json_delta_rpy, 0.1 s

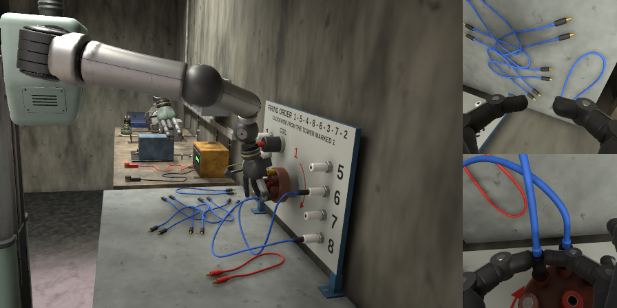R 659 -107 178, 29 0 -96, 0 100 0, 7, tips 0 -15 128, 23 78 145, 0 10 130, -23 78 145. L 441 428 256, 20 -34 -92, 1 94 -35, 24, tips 0 22 129, 23 -103 129, 0 -20 130, -23 -103 129. Base. Camera 225 -1206 602, 28 93 -23, 96 -27 6

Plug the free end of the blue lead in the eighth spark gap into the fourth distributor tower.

{"right": {"position": {"x": 2.7, "y": 0.5, "z": -0.2}, "rotation": {"roll": 0.2, "pitch": -0.1, "yaw": -0.2}, "grip": 0.00}}
